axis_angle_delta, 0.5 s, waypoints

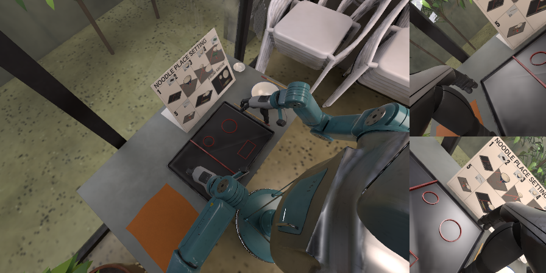R 400 -252 963, 0 0 -100, 100 0 0, 96, tips 15 -12 123, 21 106 124, 4 106 125. L 426 89 967, 0 0 -100, -100 0 0, 96, tips 15 12 123, 21 -106 124, 4 -106 125. Base. Camera 317 179 1681, 27 -30 -91, -84 -54 -6

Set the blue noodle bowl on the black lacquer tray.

right position: 0.0 0.1 0.0
left position: 0.0 0.1 0.0; rotation: -0.80 0.52 0.29 0.1
base: 4.6 -10.2 3.4
